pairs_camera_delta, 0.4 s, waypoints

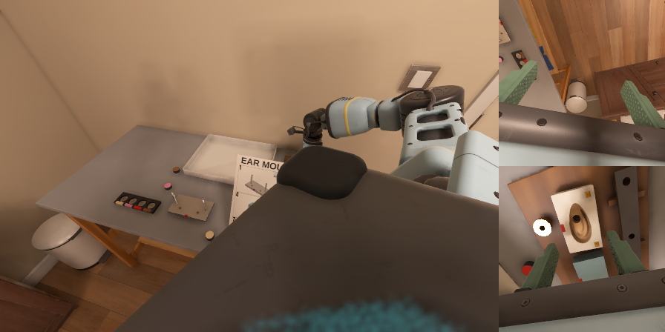R 237 -12 812, 0 72 70, 35 -65 67, 64. L -430 56 158, 0 72 69, -68 51 -53, 110. Base. Head -47 44. Camera 1430, 0 -72 -69

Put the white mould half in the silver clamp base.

R: position x=+3 y=+37 z=+34 rotation rx=+0.0 ry=-0.1 rz=-0.1 | L: position x=+0 y=+0 z=+0 | head pan=+0.1 tilt=+0.0
